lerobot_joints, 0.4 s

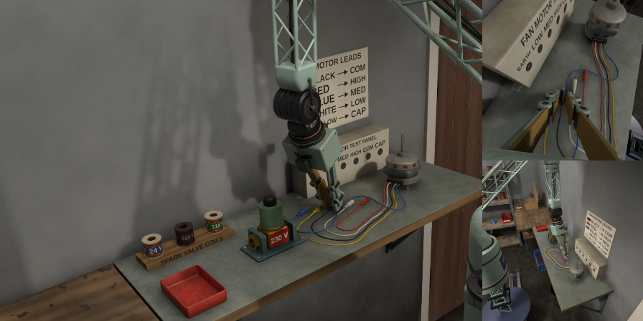R joints -7 47 131 87 -22 -6, 631 -51 28, 11 -37 -92, -96 -28 0, 19. Torso joints 230. Base. Camera -372 822 697, 80 -48 -37, -54 -83 -10
{"j1.pos": -7.5, "j2.pos": 47.0, "j3.pos": 130.6, "j4.pos": 87.3, "j5.pos": -22.5, "j6.pos": -6.3, "grip.pos": 11, "t1.pos": 230.4, "forward.pos": 0.0, "left.pos": 0.0, "turn_left.pos": 0.0}

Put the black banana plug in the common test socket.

{"j1.pos": -7.4, "j2.pos": 47.2, "j3.pos": 130.5, "j4.pos": 86.6, "j5.pos": -22.7, "j6.pos": -5.8, "grip.pos": 11, "t1.pos": 230.4, "forward.pos": 0.0, "left.pos": -0.2, "turn_left.pos": 0.0}
